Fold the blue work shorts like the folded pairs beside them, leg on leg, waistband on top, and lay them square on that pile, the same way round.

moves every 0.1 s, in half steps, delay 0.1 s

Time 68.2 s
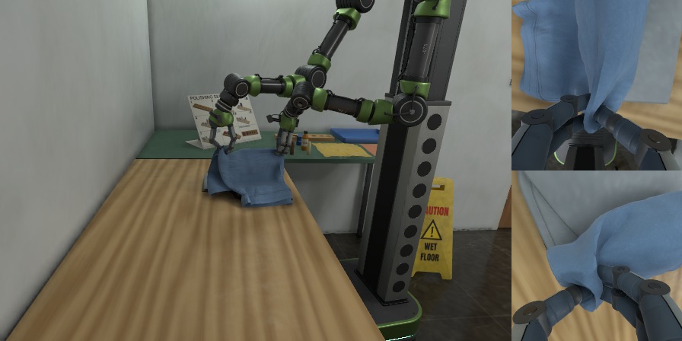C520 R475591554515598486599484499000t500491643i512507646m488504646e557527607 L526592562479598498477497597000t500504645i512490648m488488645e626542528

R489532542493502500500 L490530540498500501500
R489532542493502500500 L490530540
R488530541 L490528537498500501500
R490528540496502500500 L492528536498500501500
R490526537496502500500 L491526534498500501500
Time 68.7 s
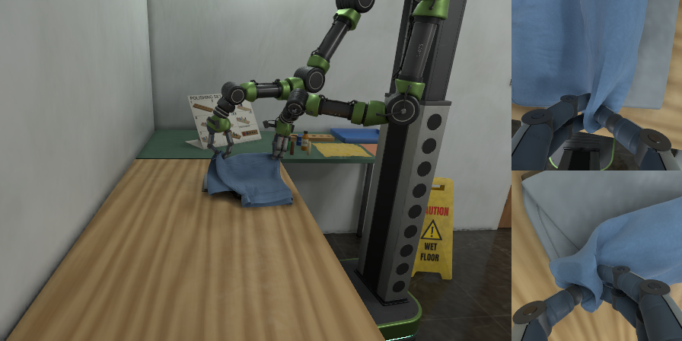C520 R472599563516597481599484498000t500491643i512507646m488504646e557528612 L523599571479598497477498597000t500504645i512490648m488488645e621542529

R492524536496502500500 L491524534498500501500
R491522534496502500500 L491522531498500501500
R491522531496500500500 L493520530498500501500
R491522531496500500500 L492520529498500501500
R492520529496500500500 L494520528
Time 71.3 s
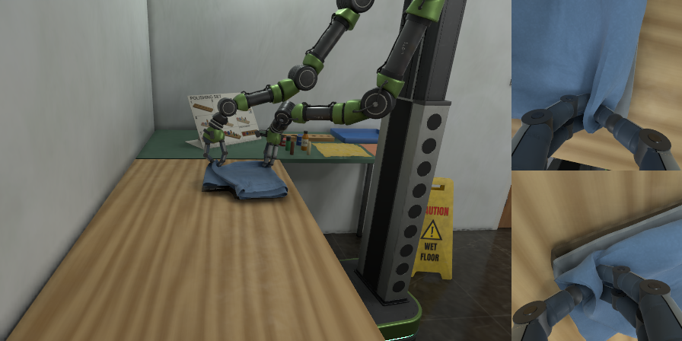C520 R465614586517595473598482497000t500491643i512507646m488504646e551527621 L516614592479597490477505597000t500504645i512490648m488488645e605539540

R498506520 L497506518497500499500
R497506518 L496506517497500499500
R498506515 L497504514
R499504513 L500502512499500498500
hold
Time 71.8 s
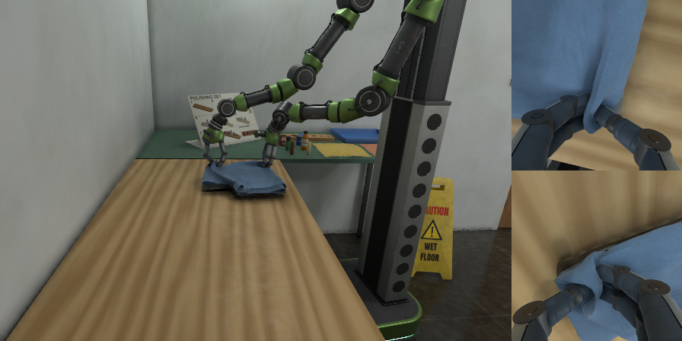C520 R464616589517595473598482497000t500491643i512507646m488504646e550526623 L515615596480597488477507597000t500504645i512490648m488488645e602537542

L502500503
hold
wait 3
R500498500t500514493i500487493m500487493 L501500502t500482489i500519490m500511495
Rt500498499i500503498m500504498 L501498502t500502497i500502496m500498499
R497498499499500503500t500479503i500520501m500519501 L500498504503500501500t500522501i500482499m500482501
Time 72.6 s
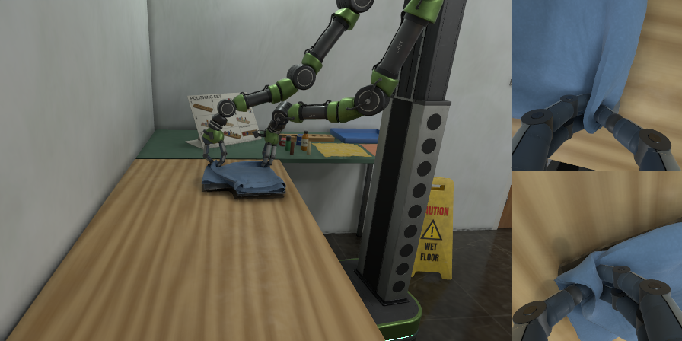C520 R464616590517595473598482497000t500491642i512508646m488505646e550526623 L515615597480597488477507597000t500505644i512489647m488487645e602537543

R496498500t500472503i500527501m500526501 L500496504t500528502i500480500m500477502
R496496500500502504500t500474502i500525501m500525501 L500496504503500501500t500530501i500475500m500477501
R496496500t500487500m500518500 L502496506503500501500t500517500i500485500m500488501
R494496499502502503500 L502496506503500501500i500492500m500496500
R492496498500502504500 L502496506506500501500i500498500
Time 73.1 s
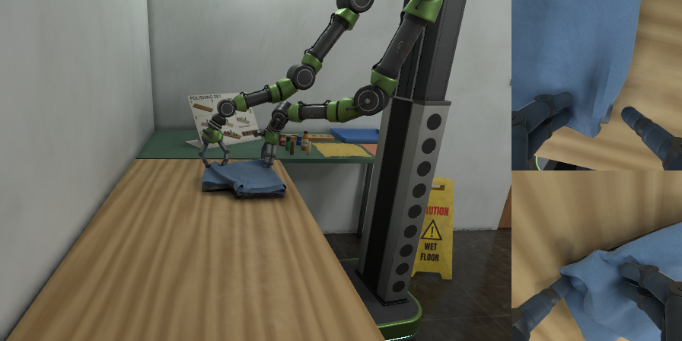C520 R462616590514595473599484496054t500463645i512535647m488534646e550526623 L515615598480598490477505597056t500537645i512465647m488463647e601537543

R488494500500502504500i500501500 L501494509m500501500
R487494501502502506500 L499494510506500501500
R481494500503502508500 L498492515506500501500
R477496501501502509500 L497494518507500500500
R468494499500504512500 L498492523507500500500
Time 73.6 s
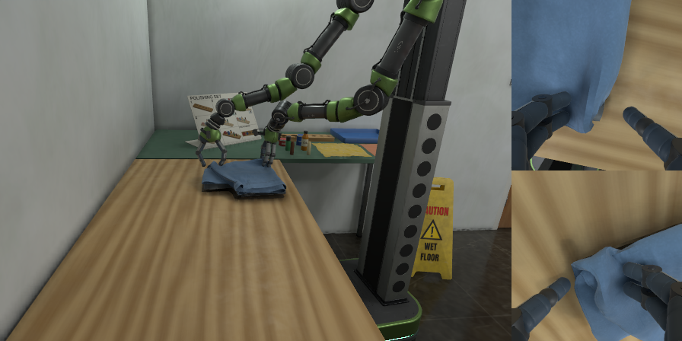C520 R458615590509596474599489495056t500463645i512536646m488536646e548525622 L514614601480598494477501597056t500537645i512465647m488464647e601537543

R464494499500506512500 L497492528508500502500
R462492500501506513500 L498490530510500501500
R464492499500506512500 L497490528510500501500
R468490501500506512500 L496488524510500501500
R476488503499506510500 L497488518510500501500m500501500
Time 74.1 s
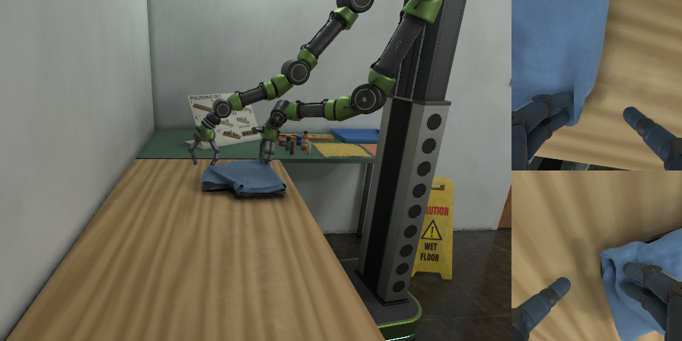C520 R449614590499596474599498490056t500463645i512536647m488536646e543521621 L513612607479598501477494597056t500537645i512464647m488464647e599536545

R484484505500506507500 L500486512510500501500
R495482508 L502482503510500501500
R499476510499504503500 L503478498510498501500
R503470512498504501500 L504472495508498502500
R501464513498506501500 L504468495508498502500
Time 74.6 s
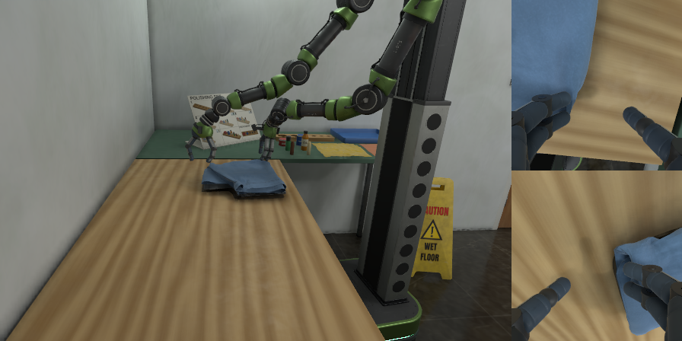C520 R447610592495596473599501486056t500463645i512536647m488536646e545523622 L513608609479597508476487596056t500537645i512464647m488464647e601537543

R502460515 L503466493508498502500
R502460515500504500500 L502466492510498501500
R501460516500504500500 L502466492510498501500
R501460513499504498500 L506468491507498500500
R501460513497504499500 L505468490507498500500
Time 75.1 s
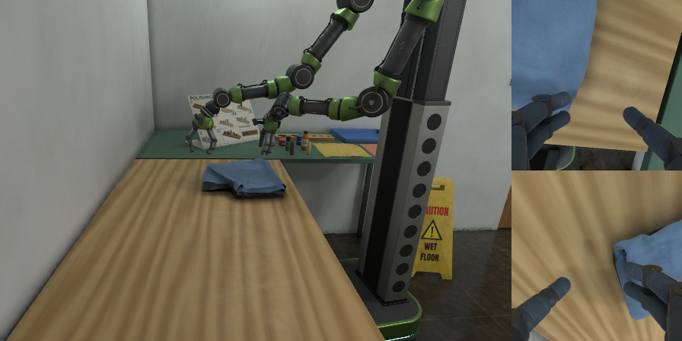C520 R446601596494596473598501483056t500463645i512536647m488536646e550526624 L513600608478596514475480595056t500537645i512464647m488464647e604538540

R501460513 L504466488507498500500
R501464513499504498500 L504470488507498500500
R502476511 L505480492
hold
hold
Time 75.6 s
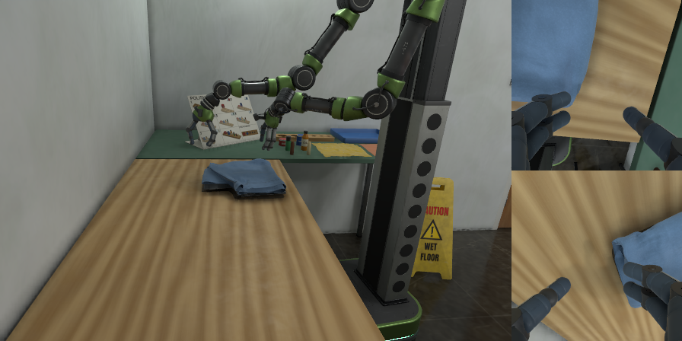C520 R446595598494596472598500480056t500463645i512536647m488536646e551527626 L513595606478596518474476594056t500537645i512464647m488464647e607539538

hold
hold
hold
R503498498
R504498495
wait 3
